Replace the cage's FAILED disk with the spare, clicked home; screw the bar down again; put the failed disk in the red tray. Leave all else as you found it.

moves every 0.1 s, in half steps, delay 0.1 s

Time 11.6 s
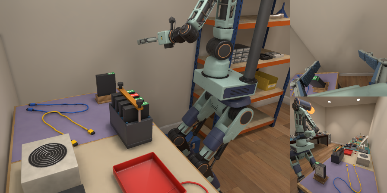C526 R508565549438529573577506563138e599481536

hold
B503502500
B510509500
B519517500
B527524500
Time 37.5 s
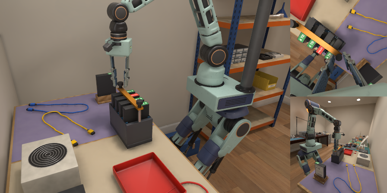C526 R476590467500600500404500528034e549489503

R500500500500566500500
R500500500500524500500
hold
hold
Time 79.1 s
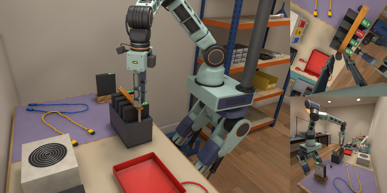C526 R498589426500600500542500591034e525504508

R500498500501614503500
R500498500500614500500e529480481
R500500500499616502500
R499500502499616502500
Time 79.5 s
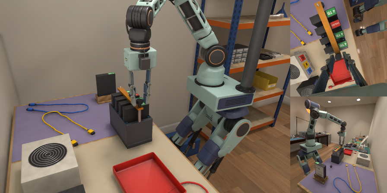C526 R498589426500600500596500526034e532498504

R500498500501616503500
R499500502499614502500e522488483
R500500500499614502500
R499500502500614500500
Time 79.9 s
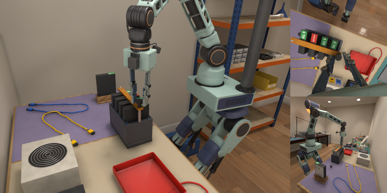C526 R498589426500600500582500442034e539494500

R500500500499614502500
R500500500499614502500
R500500500499614502500
R500500500502614501500
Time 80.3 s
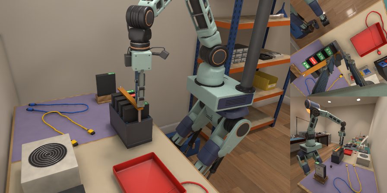C526 R498589426500600499509499400034e544492496

R502500501500614500500e512496489
R500500500499612502500
R499500502501614503500
R501500498501614503500
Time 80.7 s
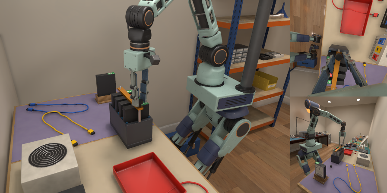C526 R498590426500600500430500429034e548491493

R500500500499616502500
R500500500499616502500
R500500500499606502500
R500500500499564502500
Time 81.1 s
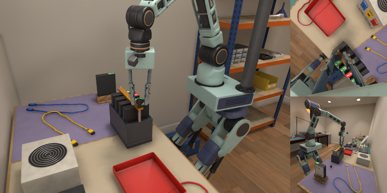C526 R498590426500600500400500508034e551490489

R500500500500524500500
R500500500
hold
R500500500500498500466
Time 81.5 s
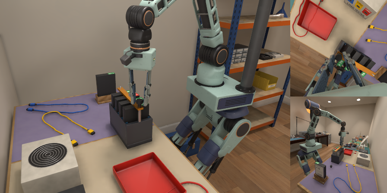C526 R498590426500600500404500527034e552490488

hold
R500500500500500500500
hold
hold
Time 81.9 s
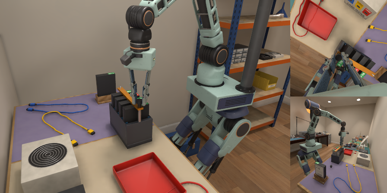C526 R498590426500600500404500527023e552490488

hold
R500500500500492500500
R500498500500452500500e491502511
R500498500500408500500
